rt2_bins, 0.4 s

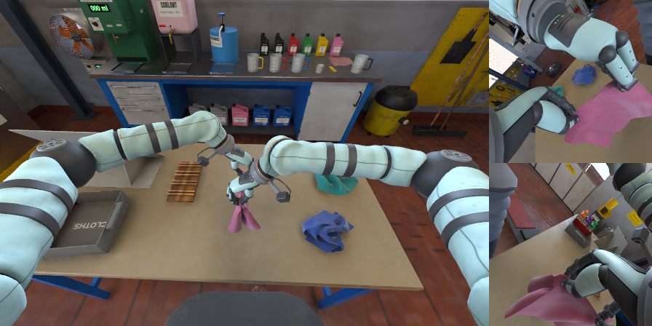R 375 10 1042, 0 0 -100, 5 100 0, 0, tips 14 36 103, 18 48 104, 4 49 104. L 472 6 1042, 0 0 -100, 5 100 0, 0, tips 15 -39 101, 17 -48 105, 3 -47 105. Base. Head 0 45. Camera 87 0 1504, 69 0 -72, 0 -100 0

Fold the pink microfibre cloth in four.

0 128 128 128 128 128 128 255 128 128 128 128 128 128 128 128 128 128 128 128 128 128 128 255 128 128 128 128 128 128 128 128 128 128 128 128 128 128
